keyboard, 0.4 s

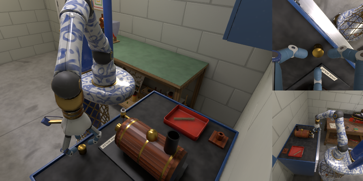R -172 492 365, 0 100 0, 43 -1 90, 47, tips 0 -31 133, 27 16 133, -27 16 133. Base. Camera 540, 3 57 82, 100 -5 0

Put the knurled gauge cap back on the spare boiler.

> f14 w1 x6 thumb 0 3 0 index -4 -2 0 middle 3 -2 0
